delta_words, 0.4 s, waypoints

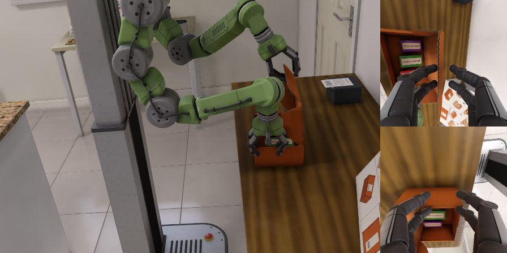R 173 763 1176, 3 95 30, -99 0 11, 49, tips 18 -33 147, 18 33 147, -18 34 147, -18 -33 147. L 274 574 1328, 50 86 -5, 86 -51 -9, 22, tips 19 19 147, 18 -19 146, -18 -20 146, -18 18 146. Base. Camera 849, -5 49 87, 99 11 0

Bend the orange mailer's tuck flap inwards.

R left 2 down 10 tipnear 1 open 1t500501500i500500500m500492501r500502501 L left 4 down 6 tipnear 1 tipright 4 close 13t500492500i500506500m500507500r500494500 B500500500
